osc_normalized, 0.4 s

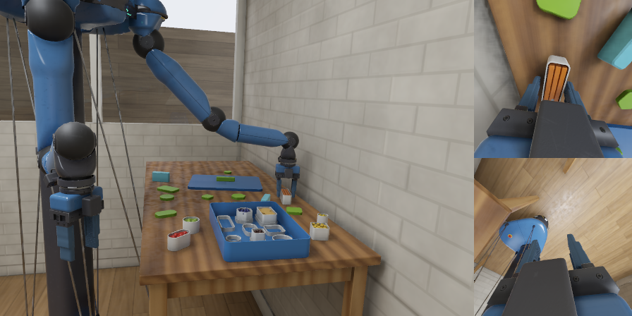R 330 -399 107, 1 0 -100, 0 -100 0, 56. L 574 470 31, 0 0 -100, -94 -35 0, 50. Base. Camera 862 -929 434, -34 92 -18, 94 35 4

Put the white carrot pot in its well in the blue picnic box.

[0.000, 0.000, 0.000, 0.000, 0.000, 0.000, -0.20, 0.001, 0.003, -0.004, -0.010, -0.008, 0.014, 0.79, 0.000, 0.000, 0.000]
